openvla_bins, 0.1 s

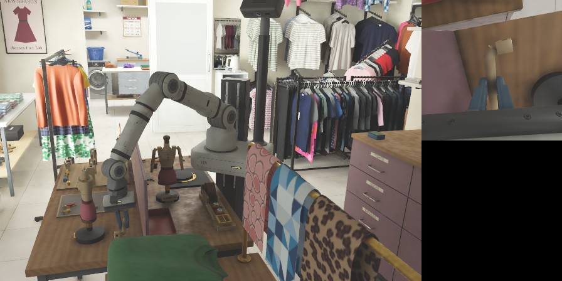R -325 315 1383, 9 95 29, -98 14 -15, 14. Base. Camera 786, 2 -96 -29

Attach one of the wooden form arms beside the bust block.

124 112 134 126 101 120 1 128 128 128
